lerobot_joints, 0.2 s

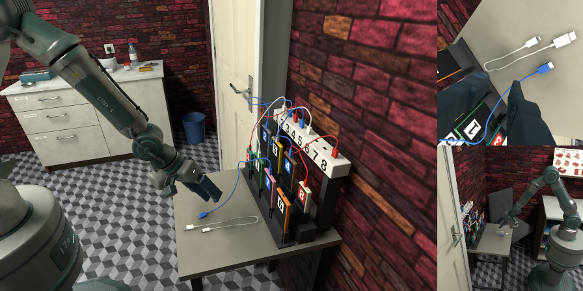R joints 4 30 121 -2 -4 -45, 619 -43 843, 54 -4 -84, -56 73 -40, 33. Torso joints 104. Base. Camera 559 -602 1360, 15 84 -52, 97 -22 -6
{"j1.pos": 4.3, "j2.pos": 30.1, "j3.pos": 121.0, "j4.pos": -1.8, "j5.pos": -4.3, "j6.pos": -45.0, "grip.pos": 36, "t1.pos": 104.2, "forward.pos": 0.0, "left.pos": 0.0, "turn_left.pos": 0.0}

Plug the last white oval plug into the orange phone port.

{"j1.pos": 5.7, "j2.pos": 31.7, "j3.pos": 113.9, "j4.pos": 0.1, "j5.pos": 14.3, "j6.pos": -65.3, "grip.pos": 36, "t1.pos": 104.2, "forward.pos": 0.0, "left.pos": 0.1, "turn_left.pos": 0.0}
